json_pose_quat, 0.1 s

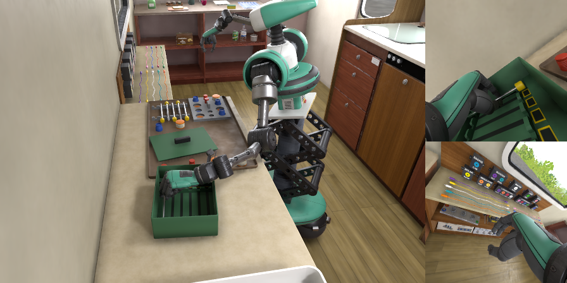R 558 -233 179, 0 1 -100, 99 17 0, 30, tips 15 25 124, 24 69 125, 7 69 125, -10 40 66, -21 39 60. L 211 842 39, 44 27 -86, -73 -45 -52, 0, tips 15 -36 124, 16 -55 126, 6 -45 63, -10 -42 56, -22 -42 51. Base. Camera -277 1524 779, 35 -77 -54, -91 -42 0
{"right": {"position": [0.558, -0.233, 0.179], "rotation": [0.002, -0.643, -0.766, -0.003], "gripper": 0.030, "thumb": [0.015, 0.025, 0.124], "index": [0.024, 0.069, 0.125], "middle": [0.007, 0.069, 0.125], "ring": [-0.010, 0.040, 0.066], "little": [-0.021, 0.039, 0.060]}, "left": {"position": [0.211, 0.842, 0.039], "rotation": [0.234, -0.840, 0.472, -0.132], "gripper": 0.000, "thumb": [0.015, -0.036, 0.124], "index": [0.016, -0.055, 0.126], "middle": [0.006, -0.045, 0.063], "ring": [-0.010, -0.042, 0.056], "little": [-0.022, -0.042, 0.051]}, "base": [0.000, 0.000, 0.000]}

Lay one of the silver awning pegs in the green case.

{"right": {"thumb": [0.015, 0.024, 0.124]}, "left": {"position": [0.211, 0.842, 0.033], "rotation": [0.234, -0.839, 0.473, -0.132], "thumb": [0.016, -0.045, 0.122], "index": [0.017, -0.048, 0.123], "middle": [0.006, -0.045, 0.062], "little": [-0.022, -0.041, 0.051]}}
